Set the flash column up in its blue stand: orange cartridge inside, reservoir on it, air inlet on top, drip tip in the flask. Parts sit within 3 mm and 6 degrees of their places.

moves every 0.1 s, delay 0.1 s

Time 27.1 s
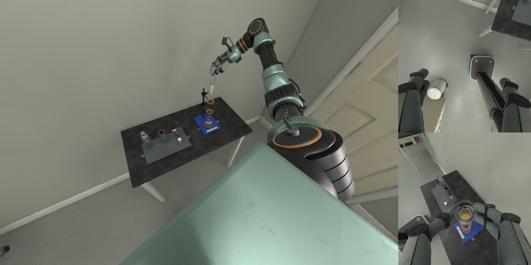C553 R522590418430571504506500600031t500476645i512524646m488524647e575577342 L396579233500600500578500562126t500575645i512426647m488426647e402506154

R499498498
hold
hold
hold
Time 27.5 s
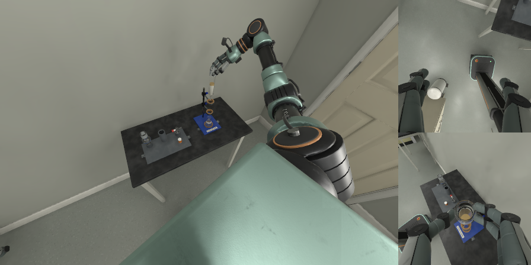C553 R522590418431572504506500600031t500476645i512524646m488524647e575577343 L396579233500600500578500562126t500575645i512426647m488426647e402506155

R500498498
R499498497
hold
hold
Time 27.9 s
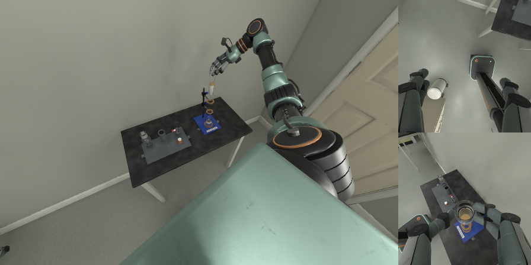C553 R522590418431572504506500600031t500476645i512524646m488524647e575578343 L396579233500600500578500562126t500575645i512426647m488426647e402506155

hold
R501500498501500500500
R500504497
R500509497501500499500
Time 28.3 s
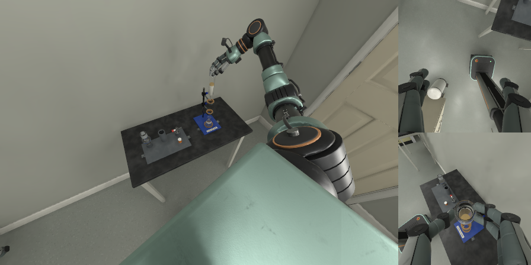C553 R522591418431572505506499600031t500476645i512524646m488524647e575578342 L396579233500600500578500562126t500575645i512426647m488426647e402506154

R500514498501500499500
R500519498
R500524498
R500528498
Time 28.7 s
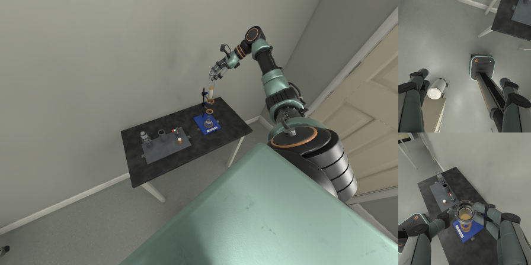C553 R522599417432573505506498600031t500476645i512524646m488524647e577581340 L396579233500600500578500562126t500575645i512426647m488426647e402506155

R500531499
R500532499
R500532499
R500532498
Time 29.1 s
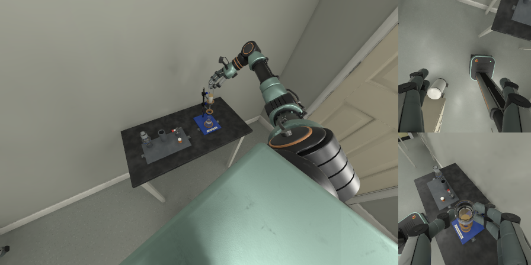C553 R522611418431573505506498600031t500476645i512524646m488524647e578584338 L396579233500600500578500562126t500575645i512426647m488426647e402506155

R500532498
R500531498
R501530499
R500525499
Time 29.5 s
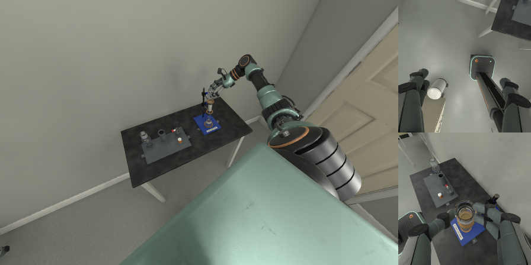C553 R522626418431573505505498600031t500476645i512524646m488524647e576590336 L396579233500600500578500562126t500575645i512426647m488426647e402506155

R500518498
R500511498
R500509498
R500505499
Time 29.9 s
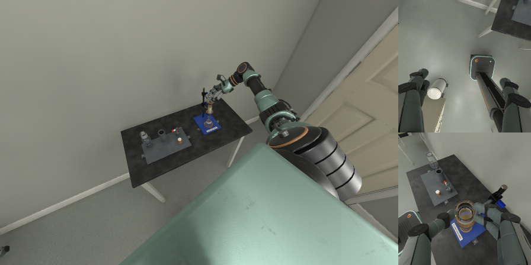C553 R522633418431573505506498600031t500476645i512524646m488524647e574592336 L396579233500600500578500562126t500575645i512426647m488426647e402506154

R500502499
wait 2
R500499498t500507498i500495499m500495499
Rt500499500i500499500m500499500
Rt500498500i500501500m500501500
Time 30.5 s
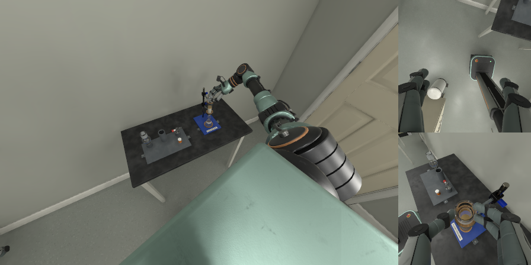C553 R522634418431573505506498600031t500476645i512525646m488524647e574592336 L396579233500600500578500562126t500575645i512426647m488426647e402506155

Rt500497500i500503500m500503500
Rt500497500i500504500m500504500
R500497499t500492500i500508500m500509500
R505493499t500487500i500511500m500512500
R510488498
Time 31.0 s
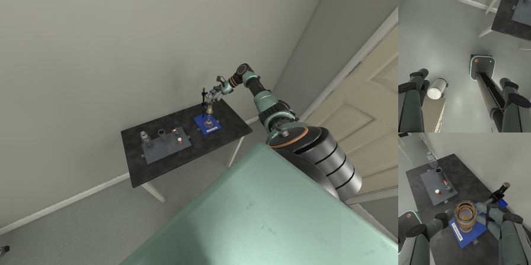C553 R522634418431573505506498600041t500472645i512529647m488529647e574592336 L396579233500600500578500562126t500575645i512426647m488426647e402506155

R513485497499500499500
R514482496497500498500i500503500
R512478490493501495500
R507476482490502492500
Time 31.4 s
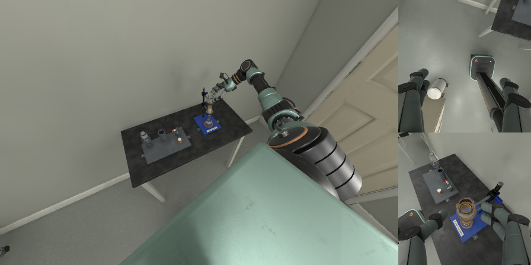C553 R526628417433574504506500600060t500461645i512538647m488538647e577589336 L396579233500600500578500562126t500575645i512426647m488426647e402506155

R497479473489503490500
R487485465489504489500
R475498460490505489500
R466511459492507488500
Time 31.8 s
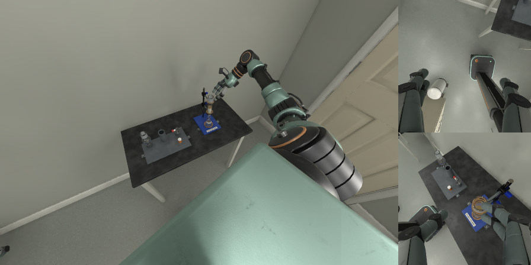C553 R526621407443582495511514598061t500460645i512539647m488539647e582587335 L396579233500600500578500562126t500575645i512426647m488426647e402506155

R460523462495508489500
R458530466497509491500
R457536470499509493500
R458539473500509493500
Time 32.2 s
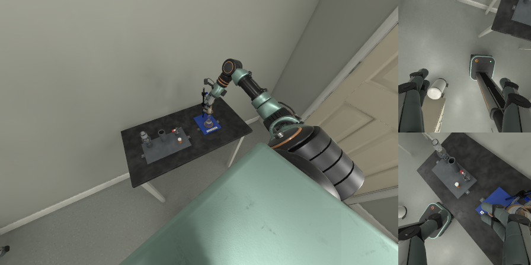C553 R508631390457590494526519595061t500460645i512539647m488539647e575601329 L396579233500600500578500562126t500575645i512426647m488426647e403505155

R459541476501510494500
R458544476502511494500
R459546479503512495500
R460546481504513495500
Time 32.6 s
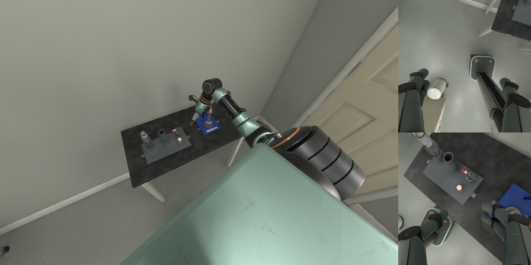C553 R493647382463593500539515591061t500460645i512539647m488539647e561614321 L396579233500600500578500562126t500575645i512426647m488426647e403506155

R463547484506514496500
R467547487507515496500
R474542491507514497500
R482534496506513498500
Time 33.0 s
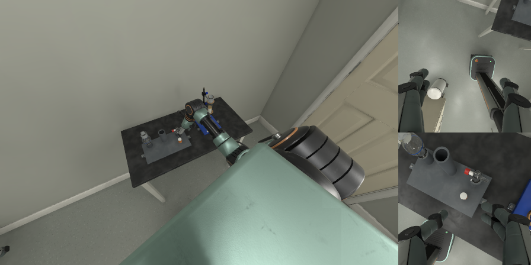C553 R476669375472595515559505580061t500460645i512539647m488539647e539626303 L396580233500600500578500562126t500575645i512426647m488426647e403506155

R490523500505509499500
R496514501503506500500
R499506501
hold
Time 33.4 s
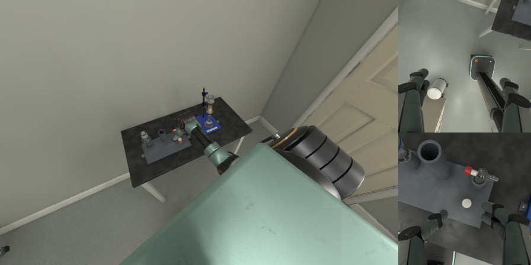C553 R472678375475594523568500573061t500460645i512539647m488539647e535627299 L397580233500600500578500562126t500575645i512426647m488426647e403506155

hold
hold
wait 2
R502499501
hold
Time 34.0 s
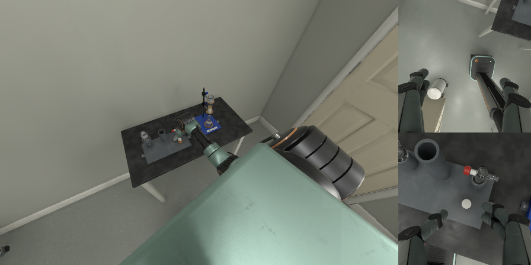C553 R472678376475594523568500573061t500460645i512539647m488539647e535627299 L396580233500600500578500562126t500575645i512426647m488426647e403506155

hold
hold
R500507502t500508501i500492500m500492500
R499516505t500512501i500488500m500488500
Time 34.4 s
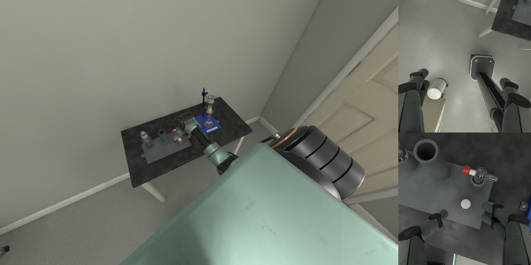C553 R472678376475594523568500573061t500461645i512539647m488539647e535627299 L396580233500600500578500562126t500575645i512426647m488426647e403506155

R497522506t500512500i500488500m500488500
R496522506t500512500i500488500m500488500
R496518504501500500500t500512500i500488500m500487500
R498511502t500505499i500497499m500496499
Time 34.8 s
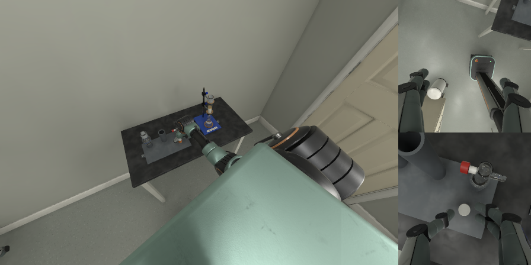C553 R470687379475594523568500573033t500475646i512525647m488525647e533626301 L396580233500600500578500562126t500575645i512426647m488426647e403506155

R499505500t500516494i500488496m500488496
R501501500t500503499i500498499m500497499
Rt500514495i500489497m500489497
Rt500522489i500481493m500481493
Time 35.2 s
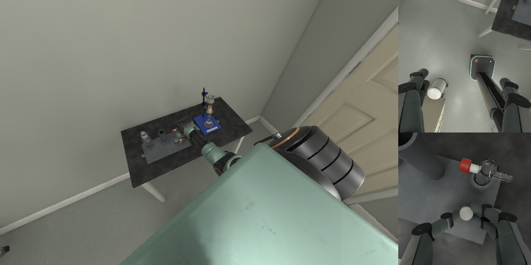C553 R470690379475594524568499573018t500483644i512519645m488518645e531626301 L397580233500600500578500562126t500575645i512426647m488426647e403506155

Rt500529484i500476490m500476490
Rt500526486i500478491m500479491
Rt500524488i500480492m500481492
Rt500520490i500483493m500483493
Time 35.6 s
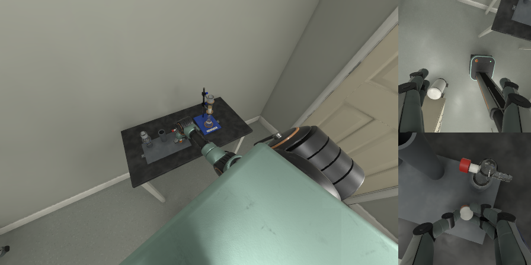C553 R470690379475594524568499573014t500486643i512517645m488515645e532626301 L396580233500600500578500562126t500575645i512426647m488426647e403506155

R500498500t500515494i500487496m500488496
R500493500t500509497i500492498m500493498
R501486500t500507498i500493498m500494498
R502477500t500506498i500494498m500495498
R503469501t500506498i500495499
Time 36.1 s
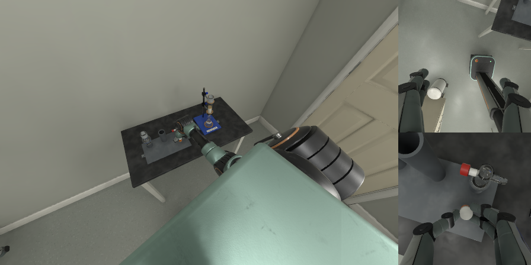C553 R470685379475594524568499573016t500484644i512517646m488516646e532626301 L396580233500600500578500562126t500575645i512426647m488426647e403506155

R508459505t500506498m500496499
R515453510t500505498i500496499
R521451515
R524452517499499499500t500506497i500495498
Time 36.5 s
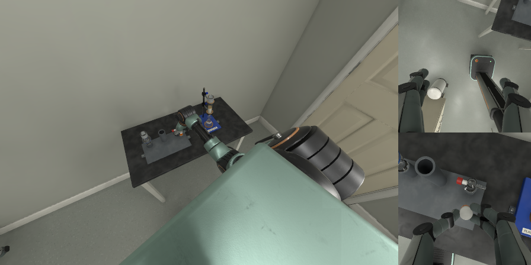C553 R475667383475594524568499573016t500484644i512518646m488516646e537625306 L397580233500600500578500562126t500575645i512426647m488426647e403506155

R526454519t500507497i500494498m500495498
R527454520
R528454520t500507498m500494498
R527456519
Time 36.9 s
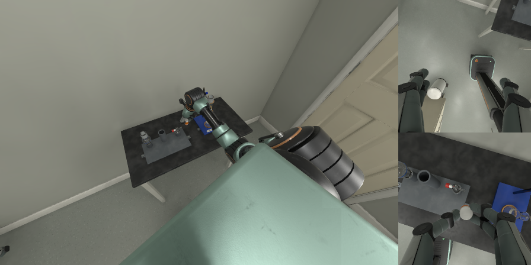C553 R484650390476594523568499574016t500484644i512517646m488516646e543621315 L396580233500600500578500562126t500575645i512426647m488426647e403506155

R528456520
R529456521
R530457522
R530460522
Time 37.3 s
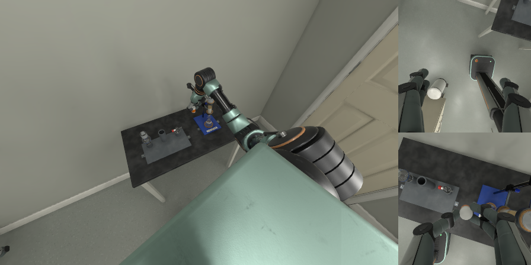C553 R496632398476594523568499574016t500484644i512517646m488516646e553611326 L396579233500600500578500562126t500575645i512426647m488426647e403506155

R533460524
R534464525
R535474526
R536484526
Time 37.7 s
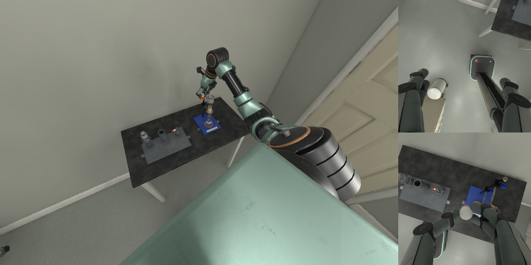C553 R509617408476594523568499574016t500484644i512517646m488516646e562600335 L396579233500600500578500562126t500575645i512426647m488426647e403506155

R532497523500501499500
R524508518
R514513510
R507511504500500500500
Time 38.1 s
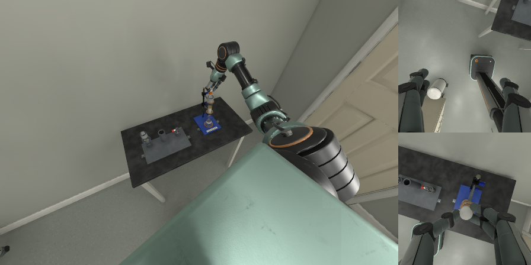C553 R521618418476594523568499573016t500484644i512517646m488516646e567593338 L396579233500600500578500562126t500575645i512426647m488426647e402506155

R503506500
hold
R500499499
hold
hold
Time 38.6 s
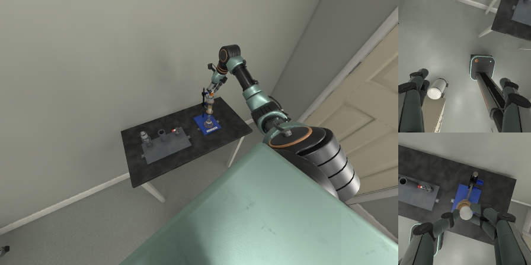C553 R521620418476594523568500573016t500484644i512517646m488516646e567593338 L396579233500600500578500562126t500575645i512426647m488426647e402506155

R499500498498500497500
R497502497497500495500
R497503497
R499504498
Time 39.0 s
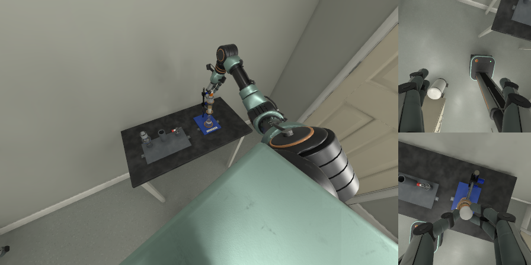C553 R520621418480596520568499573016t500484644i512517646m488516646e563594339 L396579233500600500578500562126t500575645i512426647m488426647e403506155

R501504498
R501504498
R501504499
R501504499
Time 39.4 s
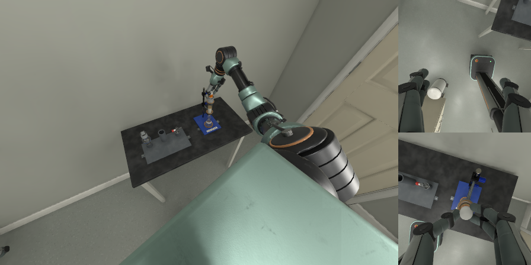C553 R521623417481596520568499573016t500484644i512517646m488516646e563595338 L396579233500600500578500562126t500575645i512426647m488426647e402506155

R500504499
R500504499
R500505499
R501504499
